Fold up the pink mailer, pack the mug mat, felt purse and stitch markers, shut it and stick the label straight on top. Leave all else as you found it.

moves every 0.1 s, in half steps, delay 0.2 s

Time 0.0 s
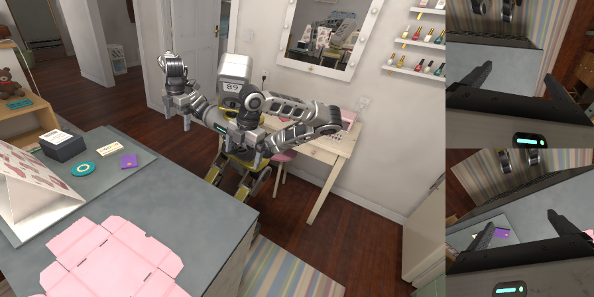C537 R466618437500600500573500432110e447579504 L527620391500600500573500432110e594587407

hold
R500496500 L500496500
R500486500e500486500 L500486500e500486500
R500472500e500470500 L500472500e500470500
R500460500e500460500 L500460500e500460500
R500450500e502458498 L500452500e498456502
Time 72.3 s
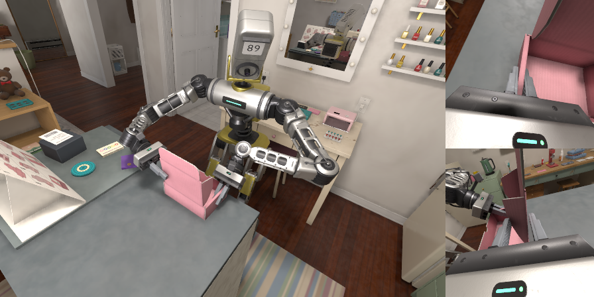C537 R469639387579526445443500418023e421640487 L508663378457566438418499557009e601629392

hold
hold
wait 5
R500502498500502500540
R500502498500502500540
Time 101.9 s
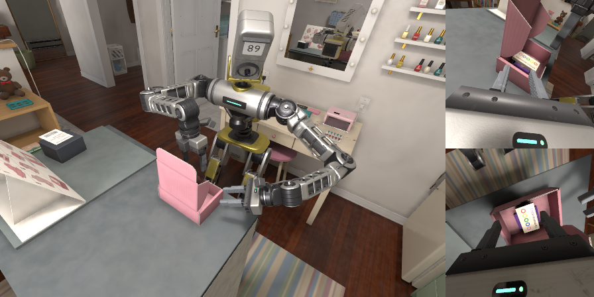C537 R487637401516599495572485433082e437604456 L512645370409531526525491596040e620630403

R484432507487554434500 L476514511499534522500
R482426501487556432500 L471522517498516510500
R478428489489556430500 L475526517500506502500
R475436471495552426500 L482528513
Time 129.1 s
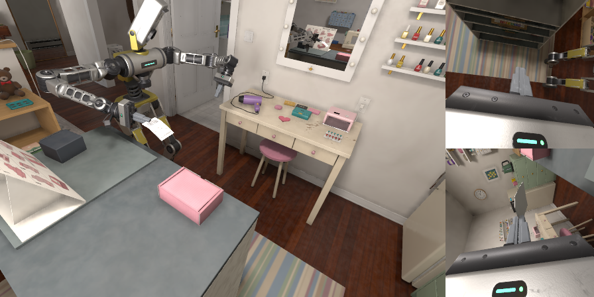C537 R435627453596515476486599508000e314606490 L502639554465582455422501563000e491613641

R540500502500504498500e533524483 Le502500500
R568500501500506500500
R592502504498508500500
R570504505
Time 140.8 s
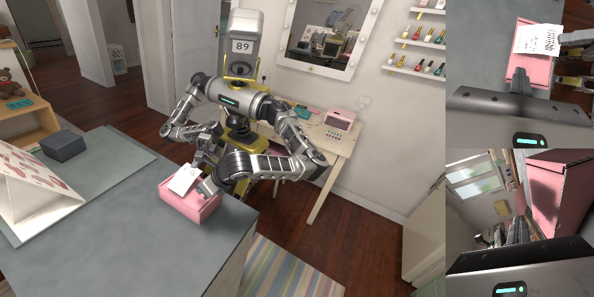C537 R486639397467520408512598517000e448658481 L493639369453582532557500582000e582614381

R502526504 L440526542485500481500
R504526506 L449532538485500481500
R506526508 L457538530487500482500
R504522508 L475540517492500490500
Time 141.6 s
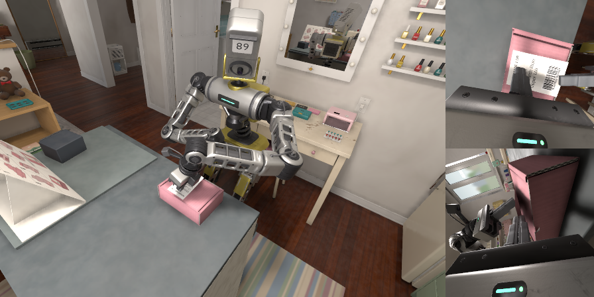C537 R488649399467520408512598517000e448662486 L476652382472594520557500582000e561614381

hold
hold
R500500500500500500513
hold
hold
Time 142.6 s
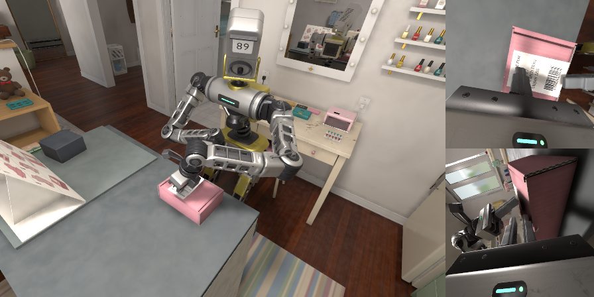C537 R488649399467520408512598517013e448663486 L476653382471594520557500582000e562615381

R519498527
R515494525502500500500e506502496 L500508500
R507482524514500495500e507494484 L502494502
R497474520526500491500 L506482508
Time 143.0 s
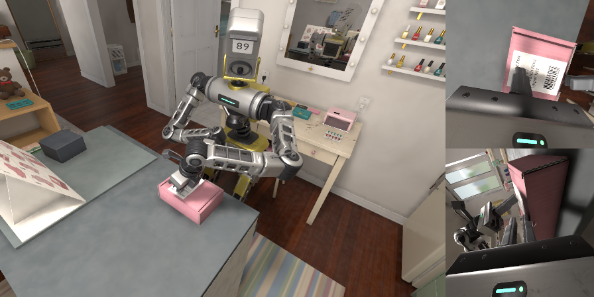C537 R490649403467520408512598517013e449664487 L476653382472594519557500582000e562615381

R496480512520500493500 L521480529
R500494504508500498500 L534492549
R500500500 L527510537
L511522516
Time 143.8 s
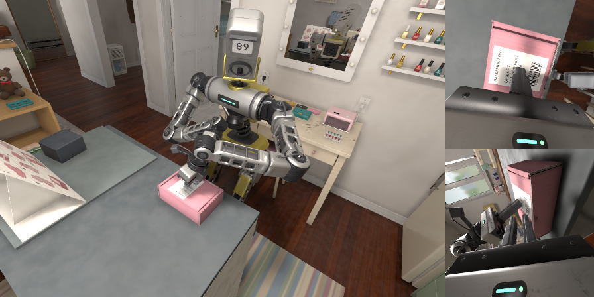C537 R491645407469533411516594530013e451662483 L481654390472594520557500582000e567616381

L502494502
L506478508
L521476529e518486499
L534492547e534488499
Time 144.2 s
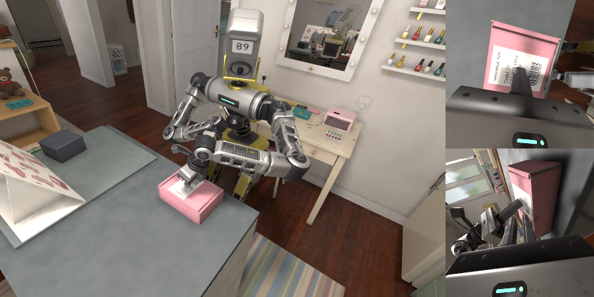C537 R491645407469533411516594529013e451662483 L481653390472594520557500582000e568616381

Re502502498 L525512537e526502501
L511524516
L500522504
L500518500
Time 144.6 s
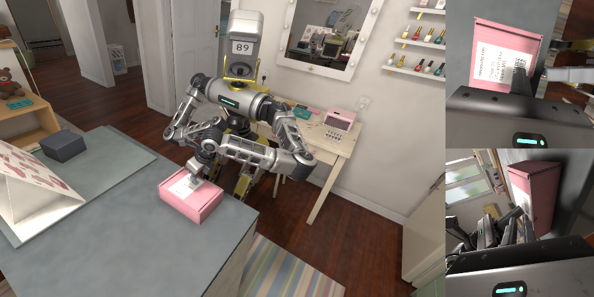C537 R491645407469533411516594530013e451663482 L486652397472594519557500582000e572614380

L500510500
L500506500
L500488500
L500470500
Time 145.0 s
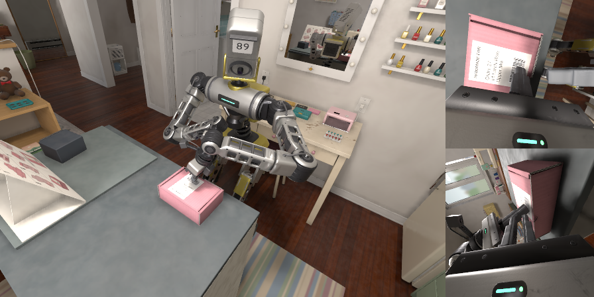C537 R491645407469533411516594529013e451662483 L487654397471594519557500582000e573615381

L500472500
L500488500
hold
hold
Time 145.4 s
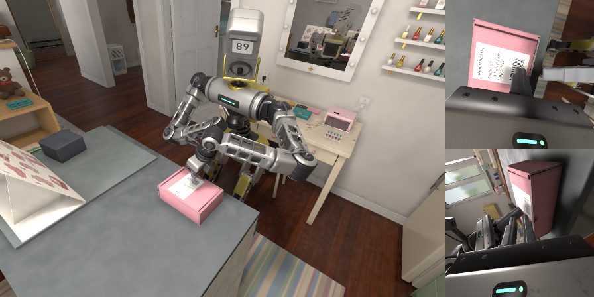C537 R490645407469533411516594529013e451662483 L487650398472594520557500582000e572614380

R490484506500498500537 L506470492500500502540
R479468515500496500500 L515442481502500502540
R473462517500496500500 L533444461504500506540
R475464517500496500500 L550464444504500508520
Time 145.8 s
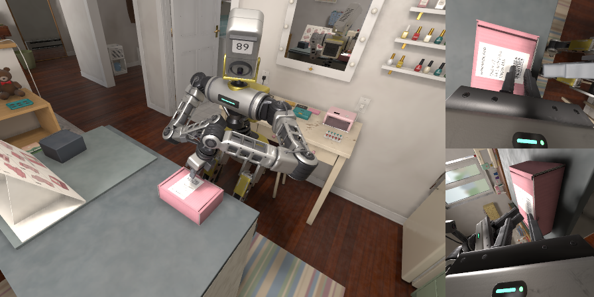C537 R489642408470533411516594530046e451662483 L487645396471594520557500582034e573613380

R477464515500496500500 L559474432506500510500
R475462517500496500500 L559476430506500510500
R473464517500496500500 L557476432506500508500
R477466515500496500500 L552478438506500508500
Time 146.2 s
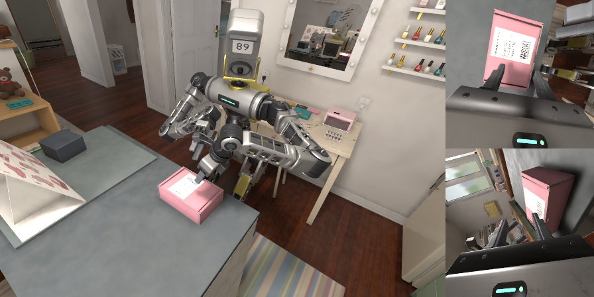C537 R484634411473533410515594530050e446660484 L498637384465591524557500582060e583611381

R486478509 L533486461
R494492502 L513496483
L502500496500500500500
hold
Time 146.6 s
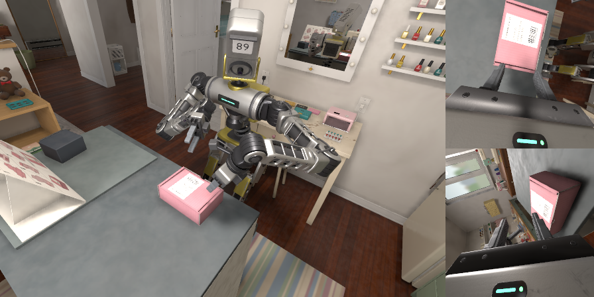C537 R480629414475533409514594531050e442657484 L507633373461588527557500582060e591611383

R500500500
hold
hold
hold
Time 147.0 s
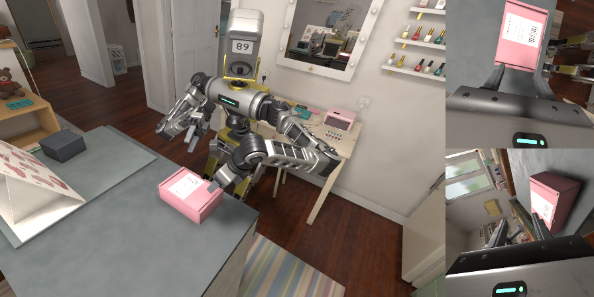C537 R479629414474533409514594530050e442657484 L507633373461588527557500582060e591611383

hold
hold
hold
hold
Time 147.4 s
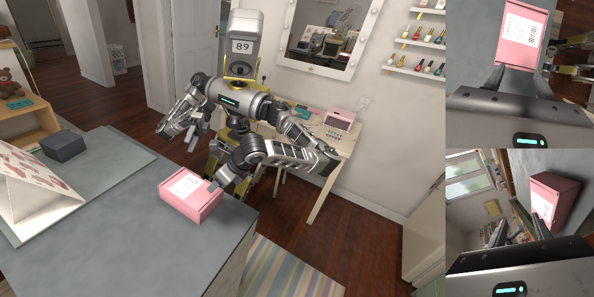C537 R479629414474533409514594530050e442657484 L507633373461588527557500582060e591611383

done
